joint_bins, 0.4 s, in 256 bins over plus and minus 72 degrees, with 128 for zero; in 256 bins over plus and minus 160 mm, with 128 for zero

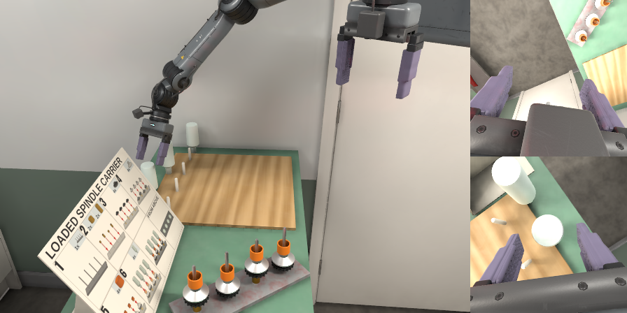R joints 33 72 -89 50 -5 29 -103, 387 -700 139, 49 12 -87, 23 -97 -1, 72. L joints 148 -1 -132 113 -30 39 -156, 392 -3 538, 0 0 -100, 0 -100 0, 94. Torso joints 741. Base. Camera 993 263 738, -63 -61 -47, -69 73 -1

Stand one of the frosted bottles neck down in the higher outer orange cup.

128 116 128 112 128 133 128 196 128 128 128 128 128 128 128 255 128 128 128 128
